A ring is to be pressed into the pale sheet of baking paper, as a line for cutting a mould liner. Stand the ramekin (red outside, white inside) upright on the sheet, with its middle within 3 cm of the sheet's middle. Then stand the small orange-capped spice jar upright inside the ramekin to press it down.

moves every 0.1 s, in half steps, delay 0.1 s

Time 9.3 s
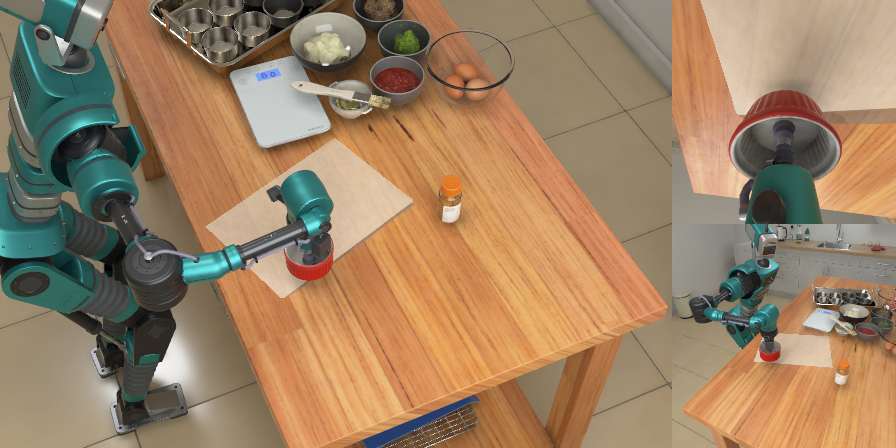C552 R477881525500600499559501580000e420839486

R507500597
R506504587e551480538
R503514571e541482536
R503524556
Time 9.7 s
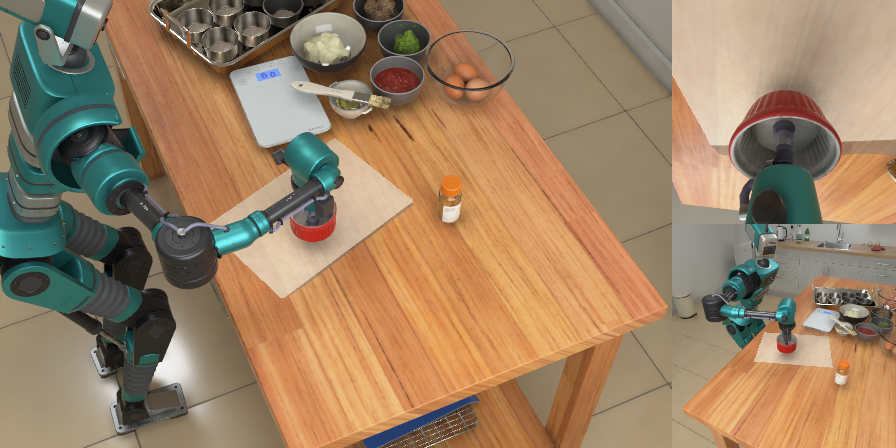C552 R479882549500600499559500580000e434834497

R500532534
R500534516
R501528504
R501520502
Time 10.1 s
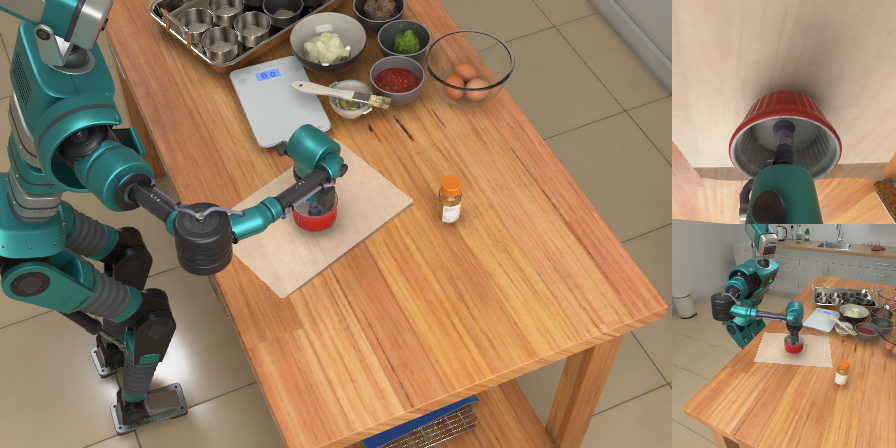C552 R479889555500600500559500580000e437835500

R500510500
hold
hold
R500504500500500500530
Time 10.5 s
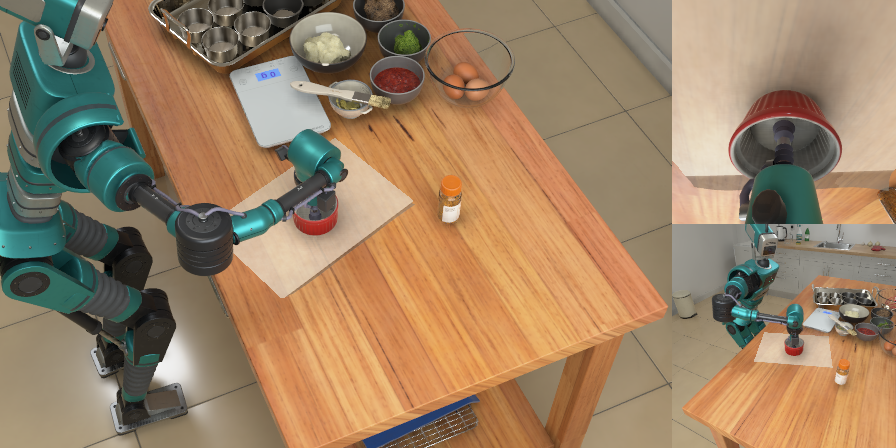C552 R479890555500600500559500580000e437835500

hold
hold
hold
hold
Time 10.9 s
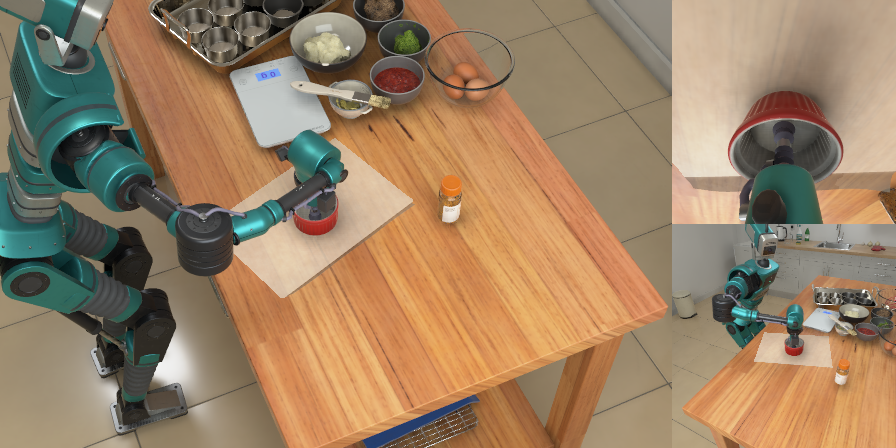C552 R479891555500600500559500580040e437835500

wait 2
Re497516497
Re500526500
Re499528498
Re497524497
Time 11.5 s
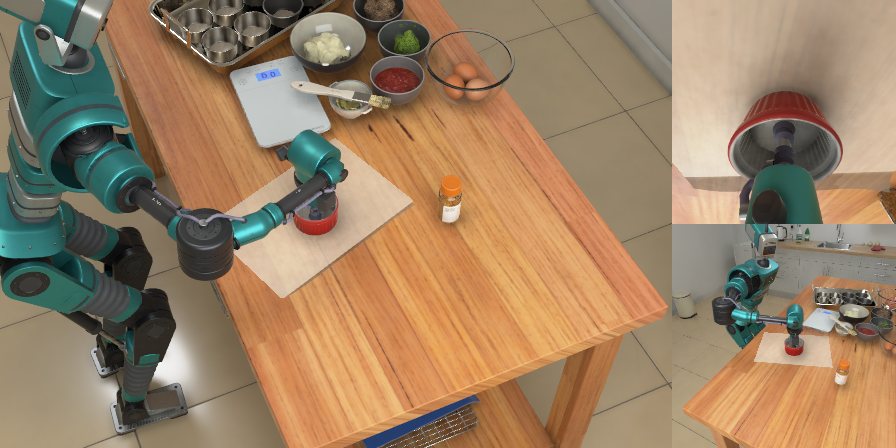C552 R479891555500600500559500580040e437840500

Re497524497
Re498528501
R500500500e498528501
Re497524500
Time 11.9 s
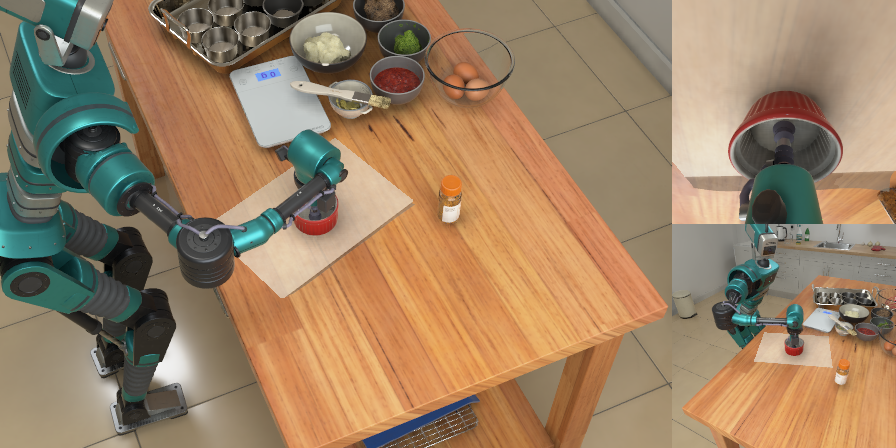C552 R479891555500600500559500580040e436845500

Re500526503
Re498530504
Re498536507
R500498500
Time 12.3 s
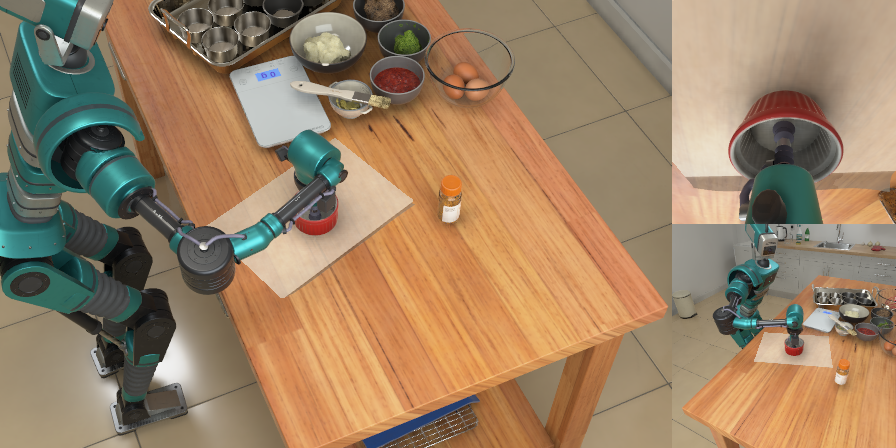C552 R479891555500600500559500580040e436852500

R500494500
R500484500
R500474500
R500466500
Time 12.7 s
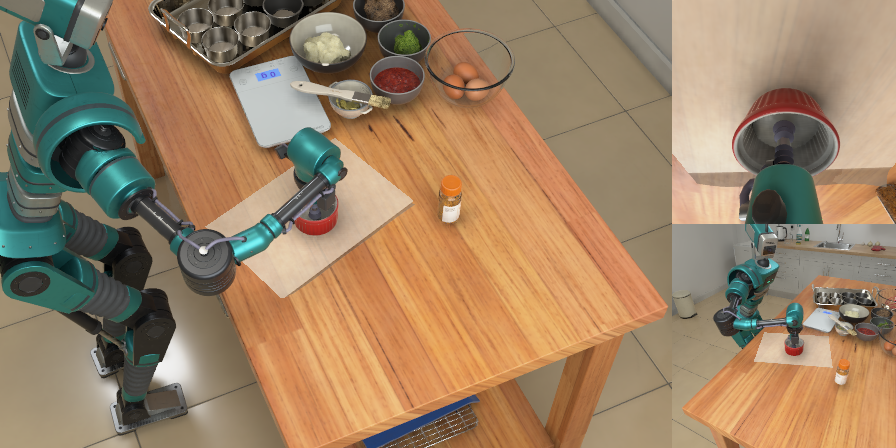C552 R479887555500600500559500580040e436852500

R500456500
R501448502
R506440500505502496500
R513442497509504492500
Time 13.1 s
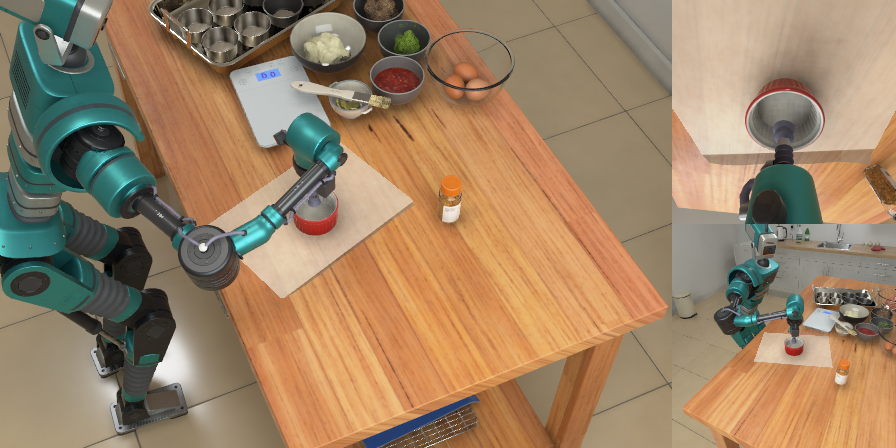C552 R479878555501600501559499580040e437850501

R522456495515508487500
R529470497521512482500
R531478497523512478500
R533478495525512476500
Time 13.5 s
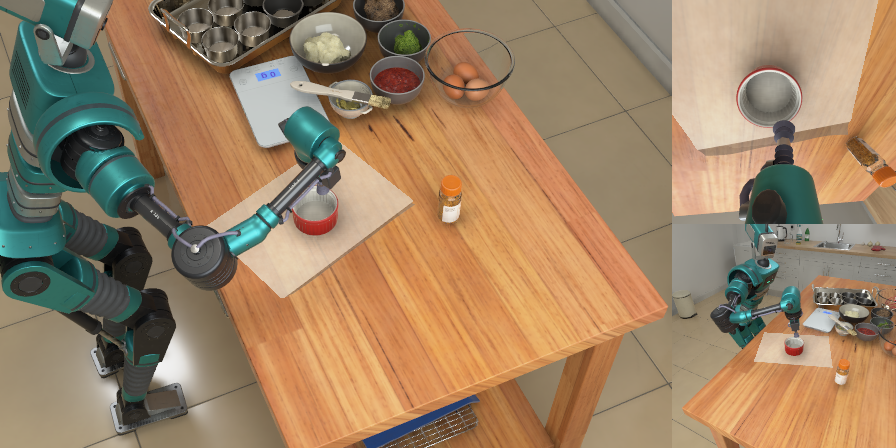C552 R485868554515598515564479574040e435847498

R533476495525512476500
R534476494525514476500
R534476494525514476500
R534476494525512476500
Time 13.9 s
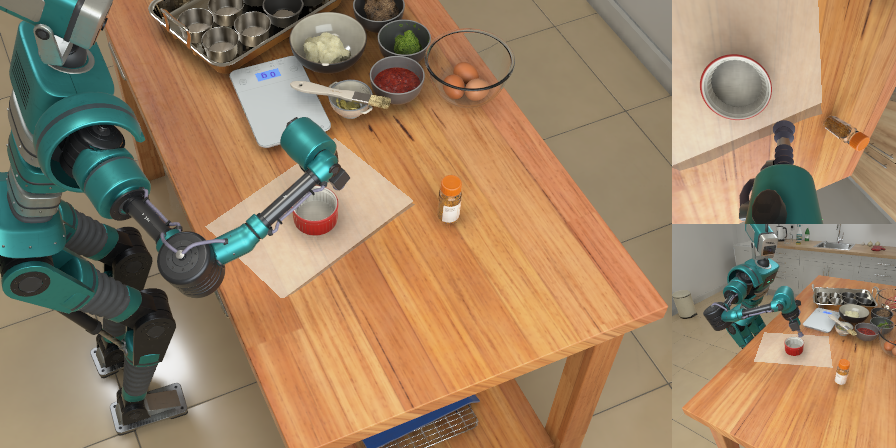C552 R493863553534589530565455561040e430845493

R534476494525512476500
R533476495526514475500
R533476495526514475500
R533476495525512476500
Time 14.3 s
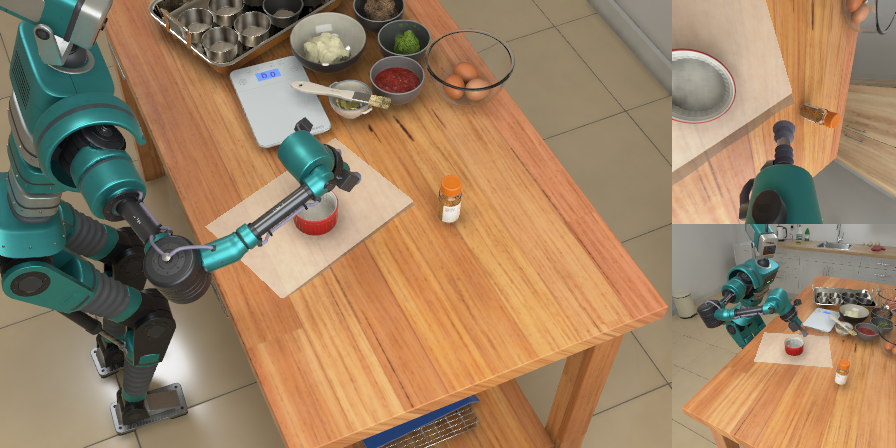C552 R499859552550577540561436546040e426843490

R536476496525512476500
R536476496525514476500
R534476494525514476500
R534478494526514475500
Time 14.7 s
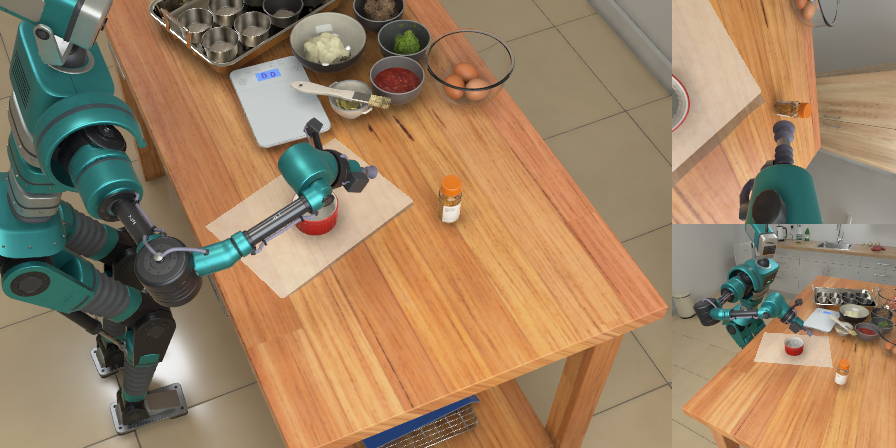C552 R508852551568556548551417524040e422841488

R534486494526514475500
R536498496525512476500
R537516494525512476500
R537532494523512478500
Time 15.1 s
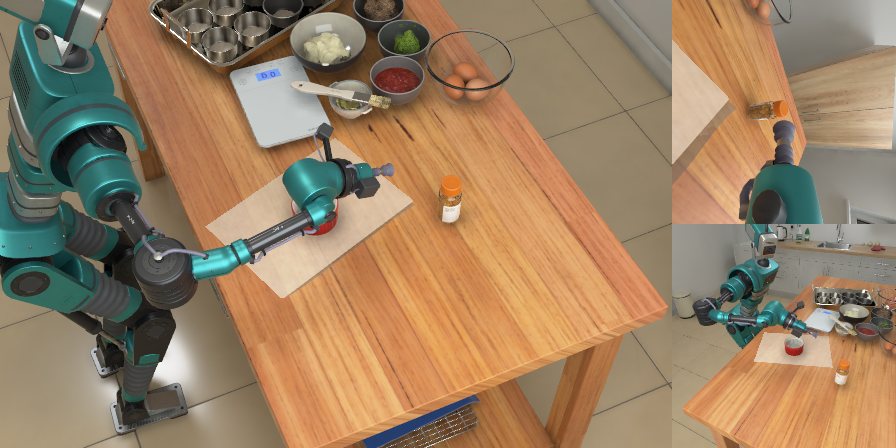C552 R515851550579536549538408506040e422841487

R530540495518510482500
R523542496514508485500
R521540500512506487500e509540511
R524542503512506487500e506582519
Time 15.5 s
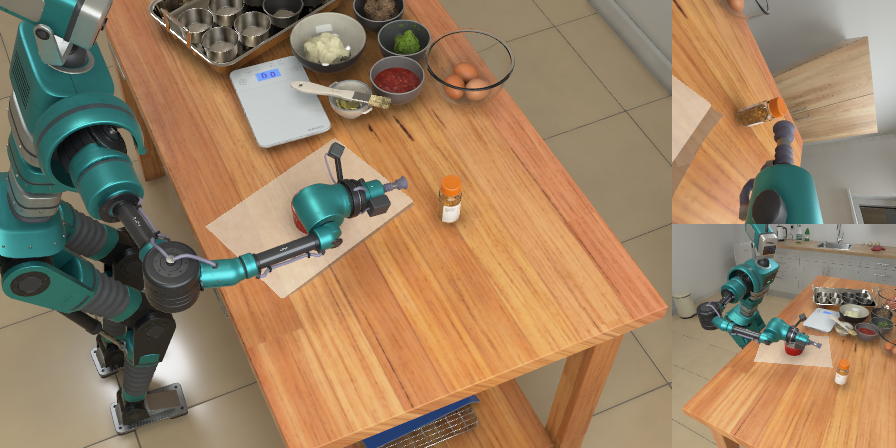C552 R522861550586517547525404490040e424849490

R526548499512508487500e497632537
R525550489512508487500e487652556
R519540489511508491500e485624560
R512528495508506493500e490582550
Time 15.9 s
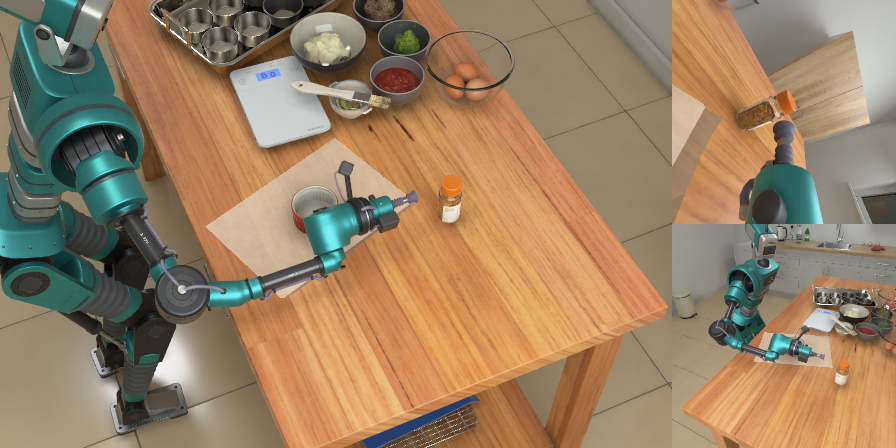C552 R526870549589507544517403481040e423871497

R504514499e495540528
Re499512508
hold
hold
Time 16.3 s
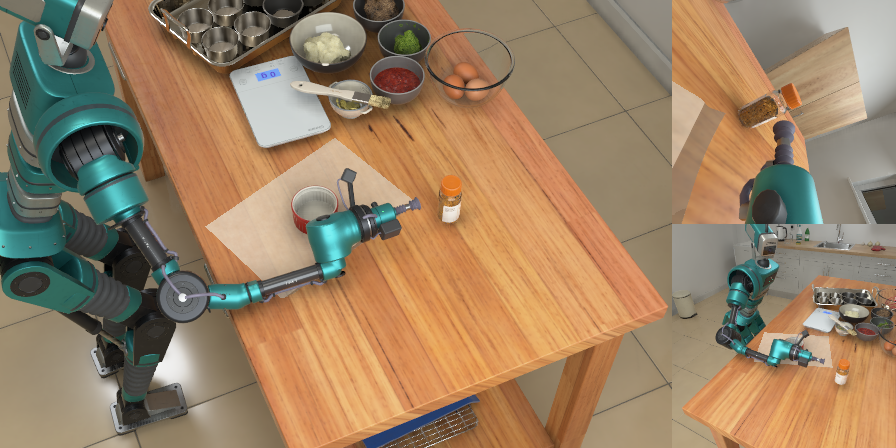C552 R527872548590504543514403478040e422882503

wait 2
R501498502
R502498509500498500500
R503496519500496500500
R503490531502496499500
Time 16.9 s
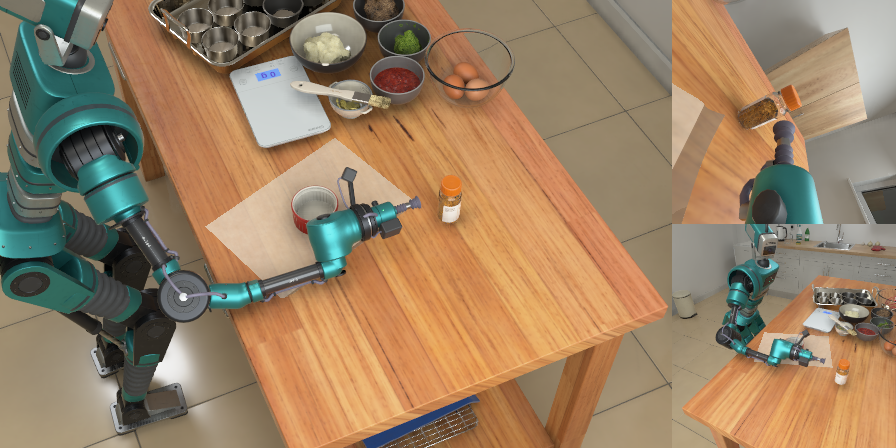C552 R528872550590504544514403478040e423882504

R504486541502494499500e521478500
R505486549499492498500
R505486551499492498500
R503486553499492498500
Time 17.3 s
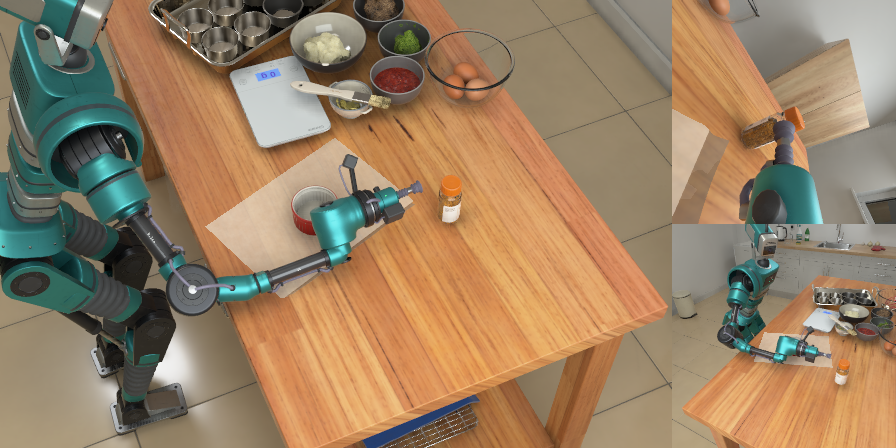C552 R529869559588503548514403479040e428877505

R502484551499492498500
R499486545497494500500e530448492
R498490538497494500500e528438489
R498492523496496498500e521446490
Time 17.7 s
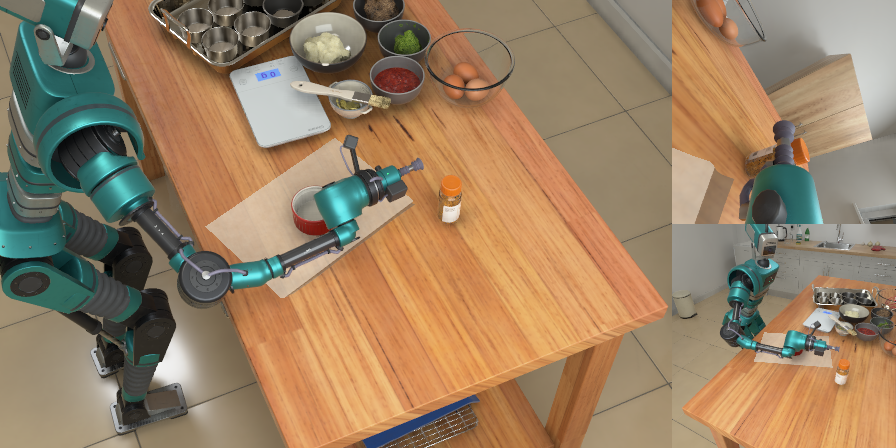C552 R529866570585502552514403481040e434867504

R499496511e516448491
R499498498497500500500e509450489
R500502487497502500500e505454488
R499506474497504500500e500456484
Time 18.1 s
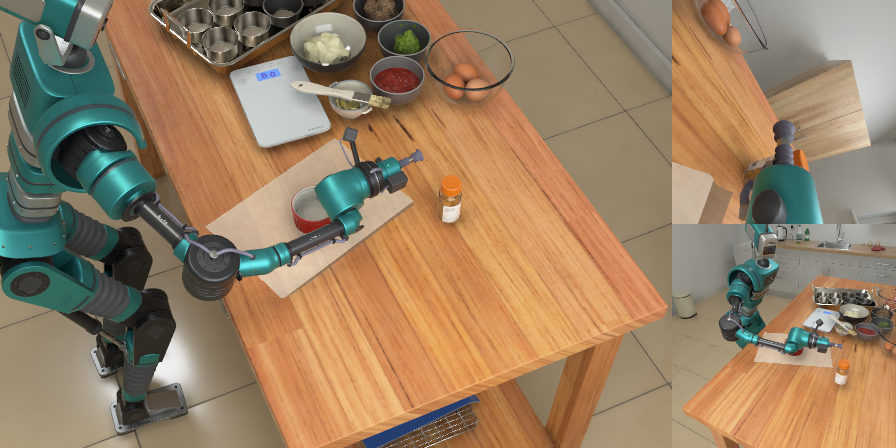C552 R529865571585503553513402483040e437856502

R500508463498506501500e496458483
R499508456501506502500e494460484
R499510453501506502500e487470482
R498512452501506502500e484474482
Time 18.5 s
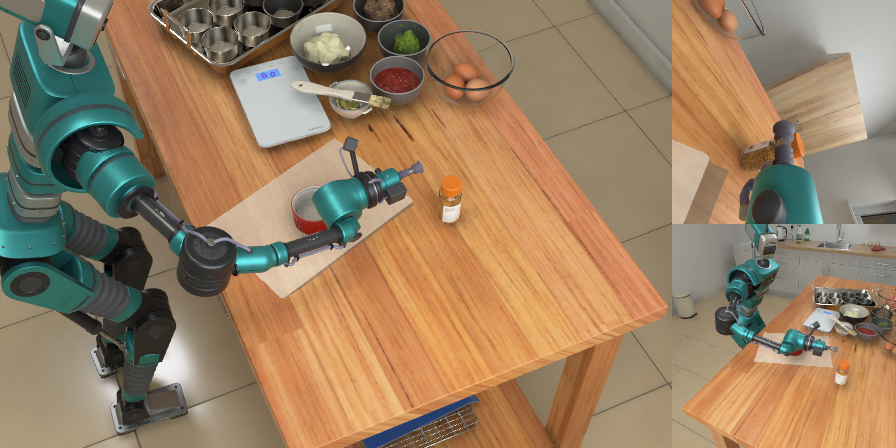C552 R529867563587503549513402483040e435848498

R495512451503506503500e487478485
R495510454504506502500e488482486
R496510461504506502500e491486489
R497508469503506503500e489492491
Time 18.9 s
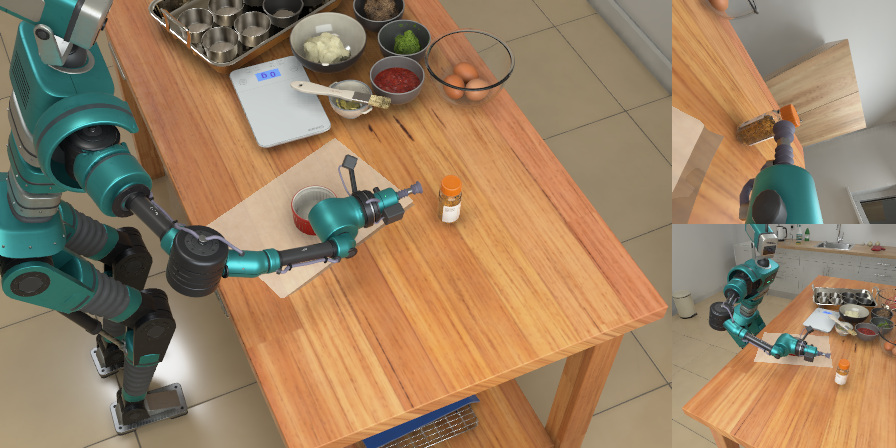C552 R528870553589503545513403480040e432844495

R497506479e491494492
R498506486501502502500e497496497
R499502493
hold
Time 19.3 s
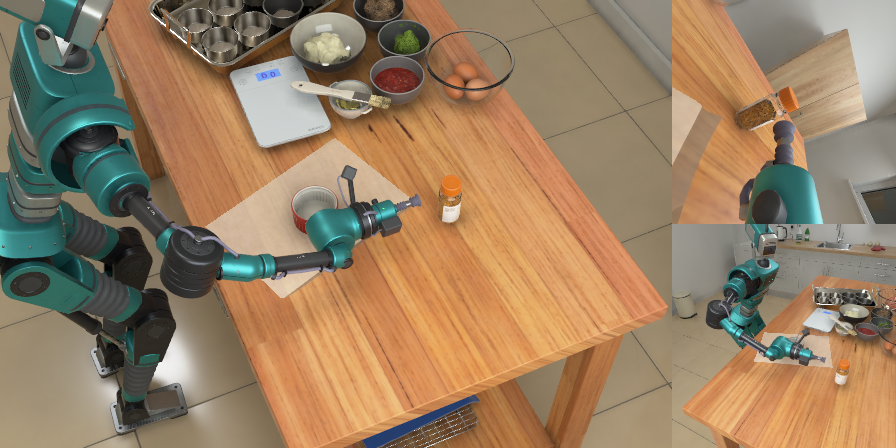C552 R527871548590504543514404478040e431843494

hold
R507508505500500500460
R515518508
R526528512
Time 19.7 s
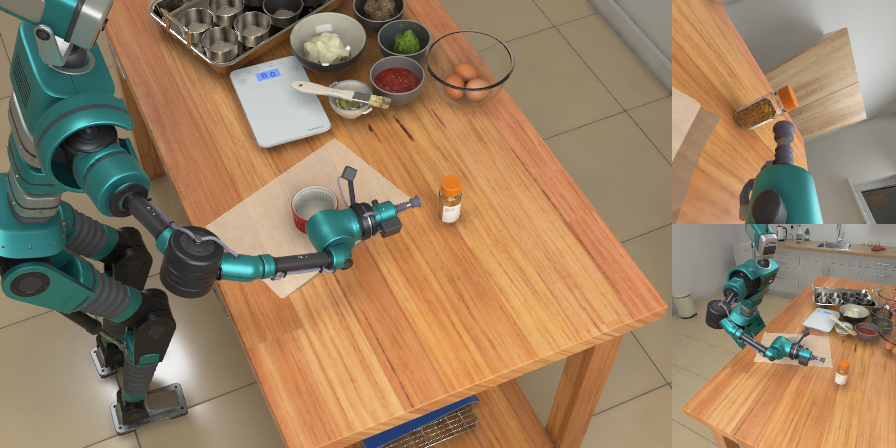C552 R528872549590504543514404478040e433844496

R534530518
R537522518
R534512515
R526504512
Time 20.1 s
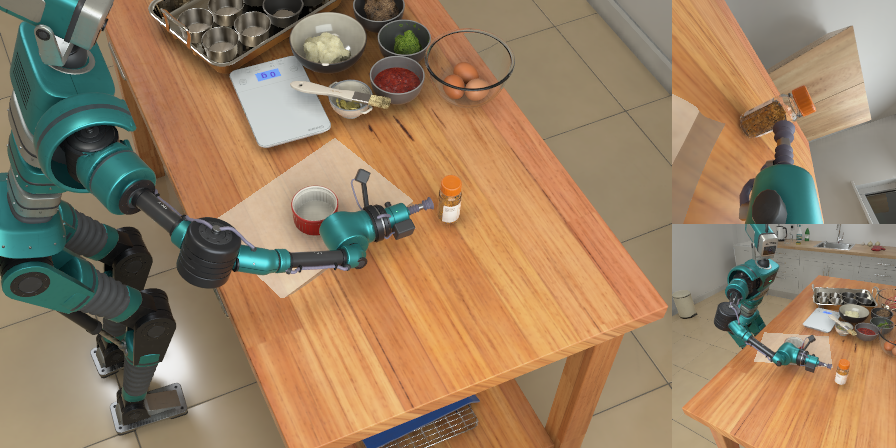C552 R535877552590504543514404478000e438845501

R518502508
R510500505
R503500500
R500494500
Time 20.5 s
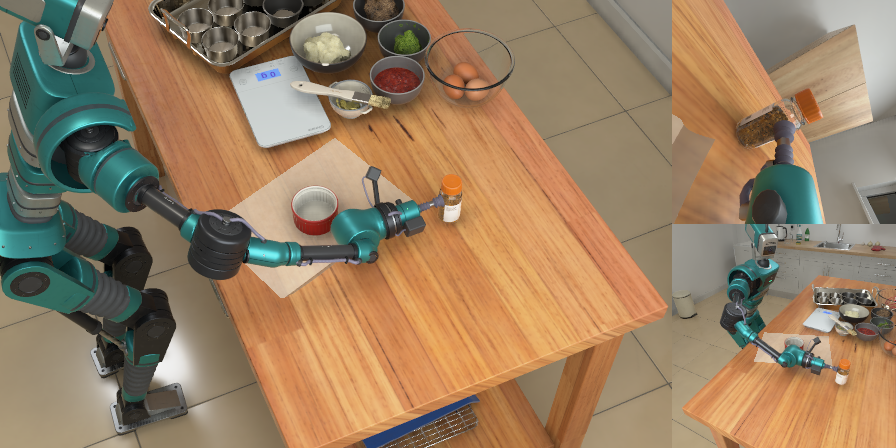C552 R539877554590503543514404478000e441846505

R499484498
R496470498
R490458498
R482448500
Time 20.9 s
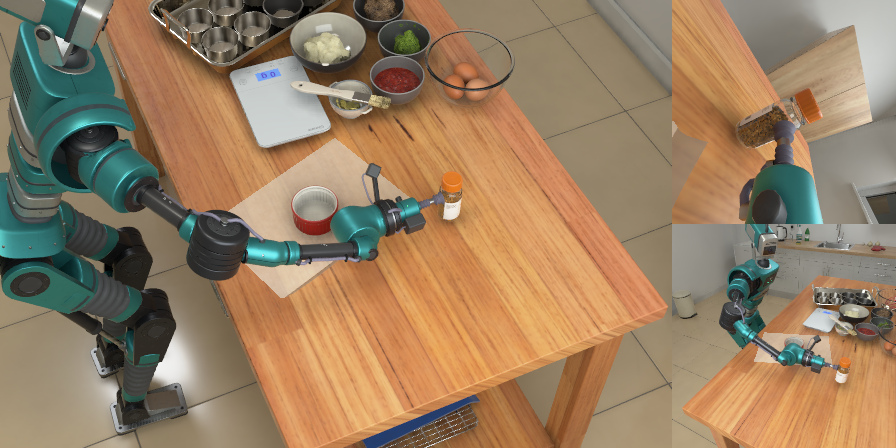C552 R538873554590504543514404478000e440844503

R473446499
R476456500
R484472500
R491486502
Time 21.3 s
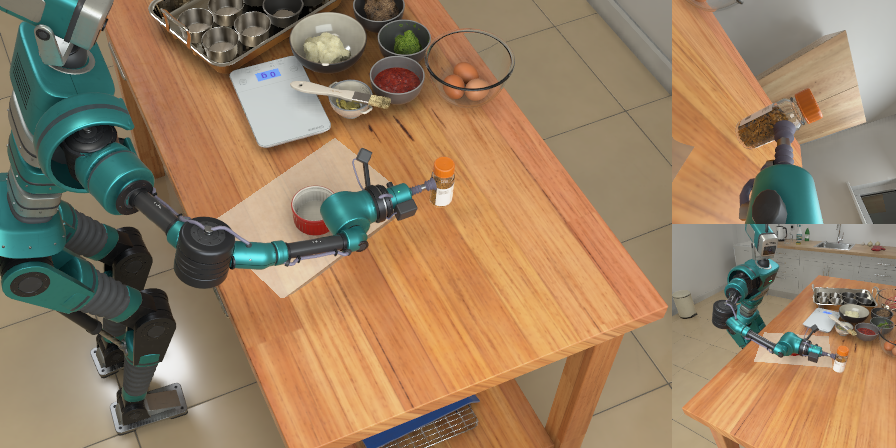C552 R533863554590504543514404478000e435842498

hold
hold
hold
R489500499500498500500
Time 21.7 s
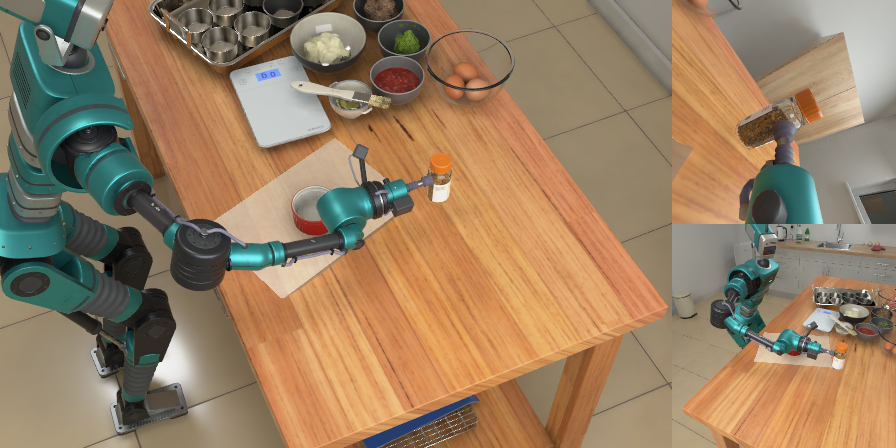C552 R533862554590504543514404478000e435842497

R472500498500496500500
R448500497500492500500
R426500497502488499500
R408500497502484499500
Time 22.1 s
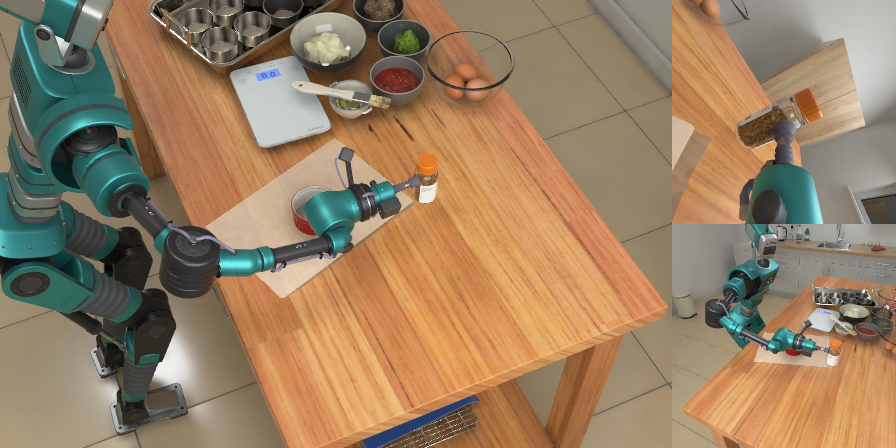C552 R522862553588503548515404478000e427842491

R397500496503482500500
R391500499501482502500
R391500499500482500500
R394500499502482499500e419494467
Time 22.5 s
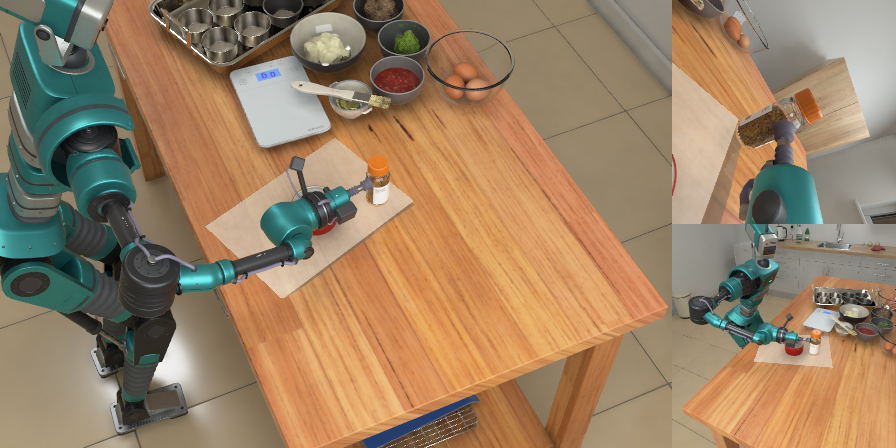C552 R499862552581502559518404480000e411841482

R398500498503482500500e421488476
R412500499501484502500e432480482
R429502500500486500500
R450500500500490500500
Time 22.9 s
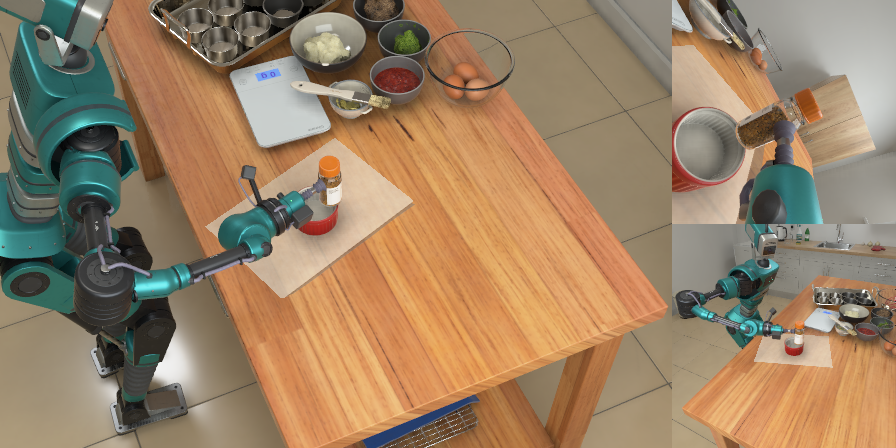C552 R480862551574501568520404481000e396837478

R469500500
R484500500500498500500
hold
hold
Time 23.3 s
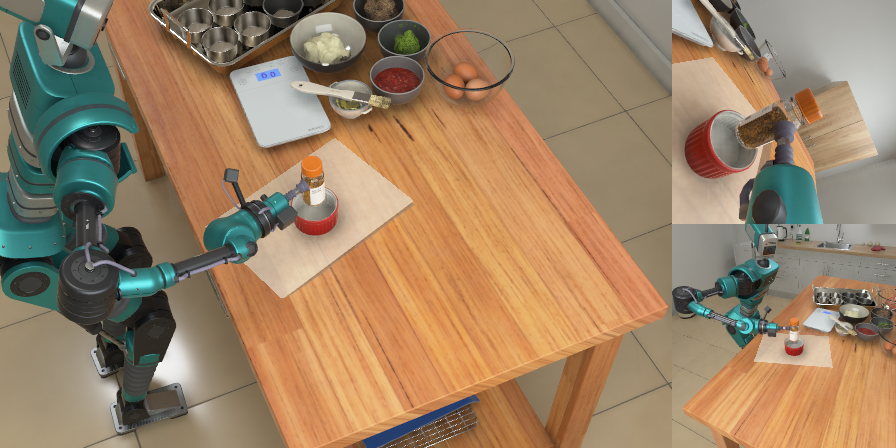C552 R475862551572502569520404481000e393836477

hold
R500510500
R500522500
R500534500
R500542500
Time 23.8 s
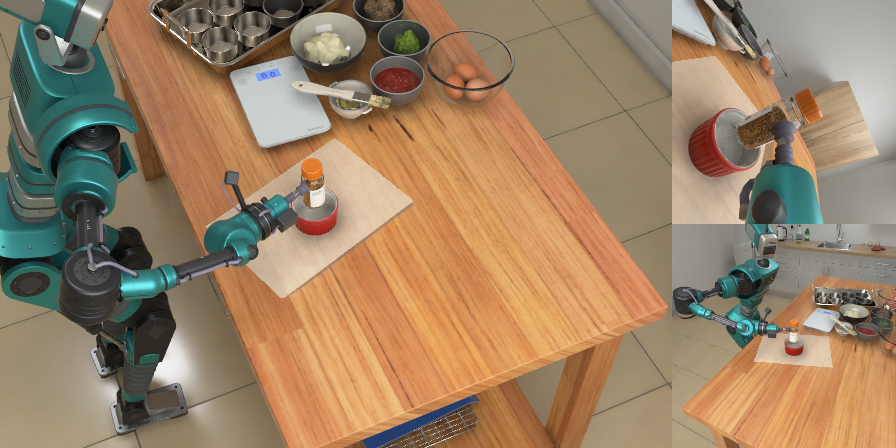C552 R475866551572502569520404481000e394837477

R500542500
R500536500
R500526500
R500518500
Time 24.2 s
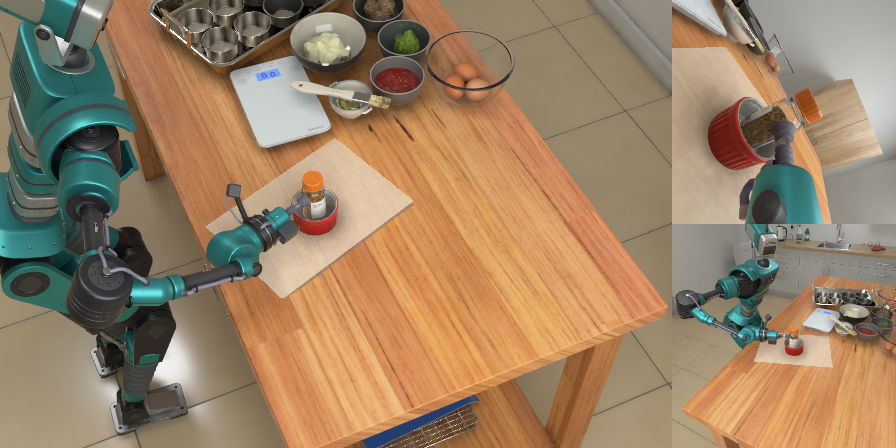C552 R475874551572502569520404481000e397840478

hold
hold
hold
R500504500500500500530
hold
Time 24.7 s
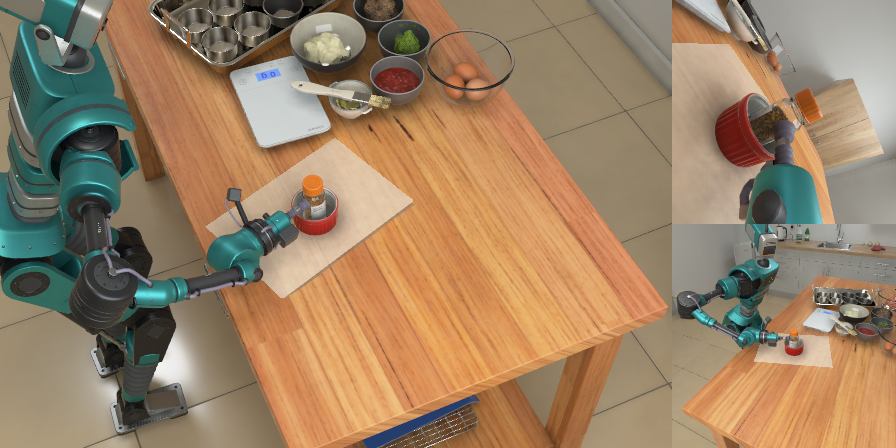C552 R475876551572501569520404481000e398840478

hold
hold
hold
R497498497
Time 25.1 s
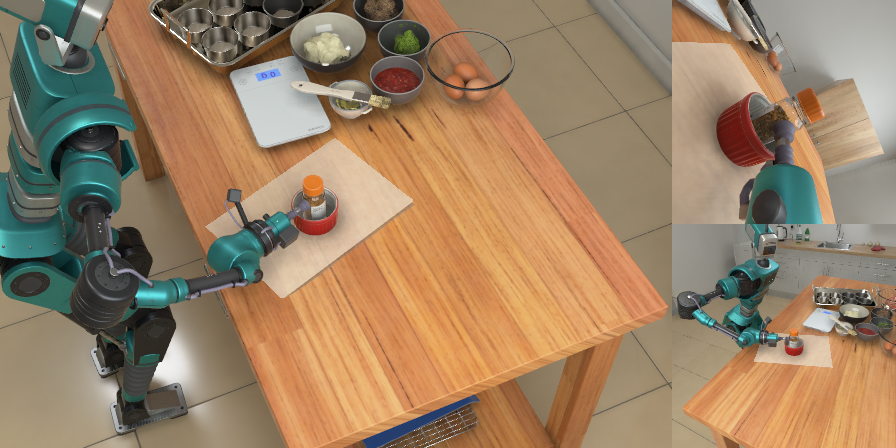C552 R475876551572501569520404481040e398840478

R493498492
R487496488
R480492483
R477482480
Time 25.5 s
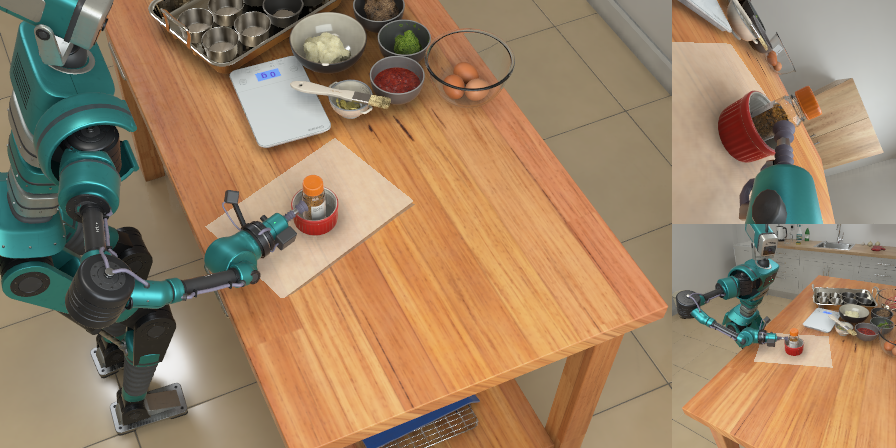C552 R473875549572501569520404481040e394839477

R479468479
R483458483
R488454489e466474500
R493464495e476480500
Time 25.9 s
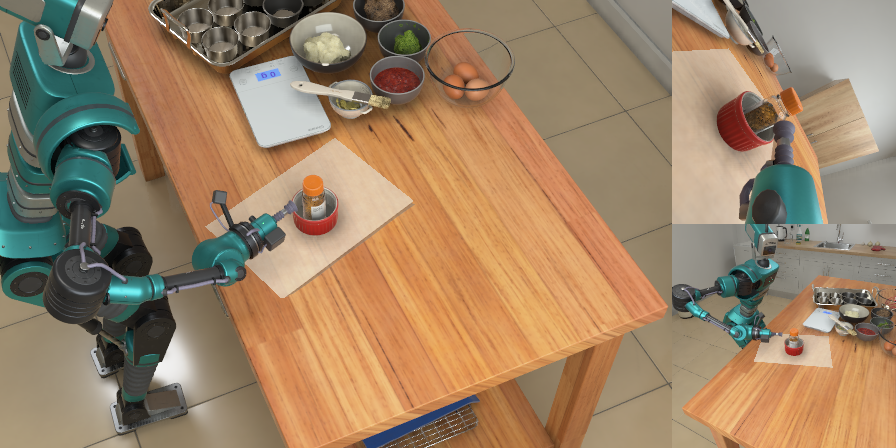C552 R469868545572501569520404481040e386833477

R496476495e484488500
R499488498
hold
R500500500
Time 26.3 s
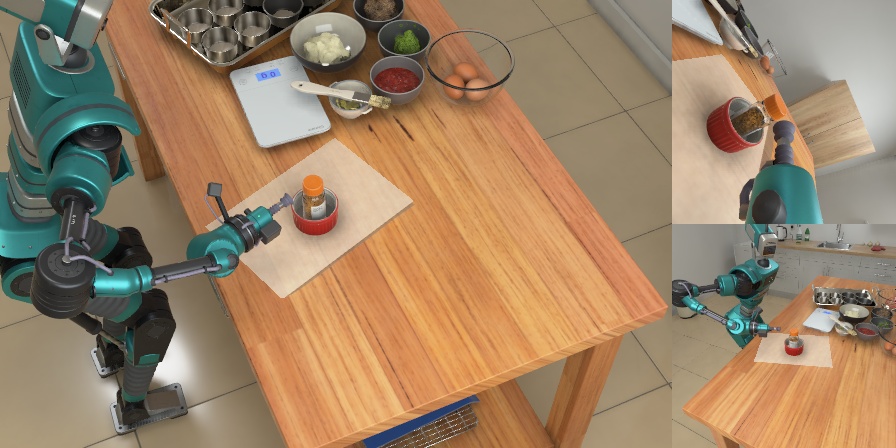C552 R468863544572501569520404481040e384831477

hold
hold
hold
hold
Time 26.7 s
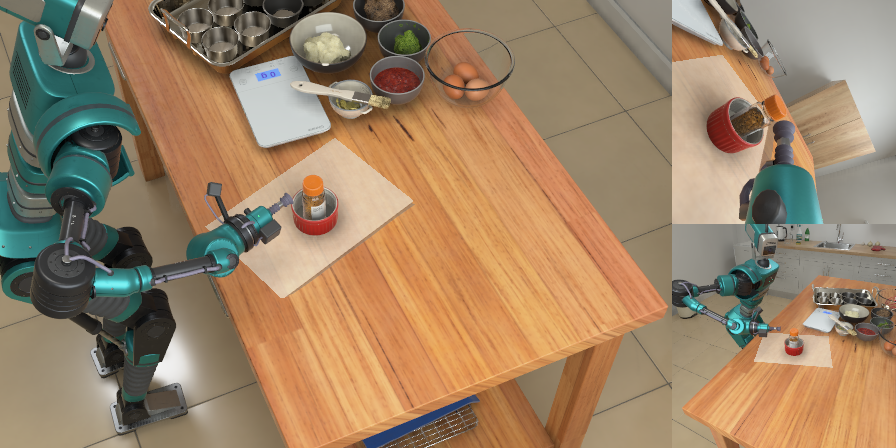C552 R468864544572501569520404481040e384831477

hold
hold
hold
hold
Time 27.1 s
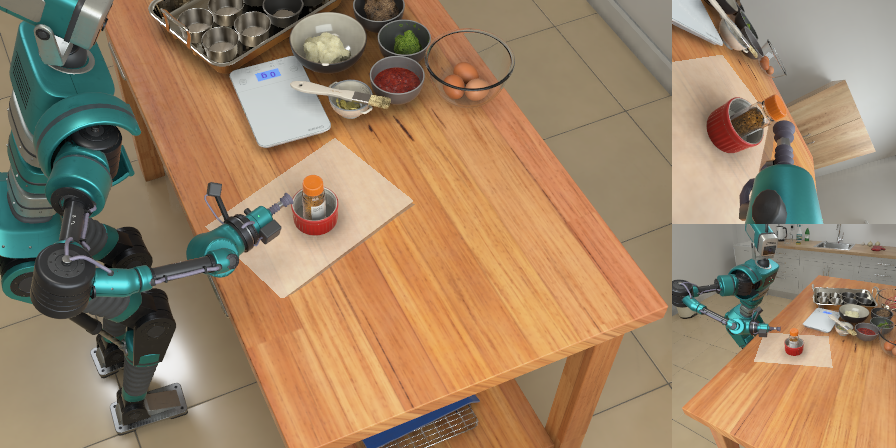C552 R468864544572501569520404481040e384831477

done
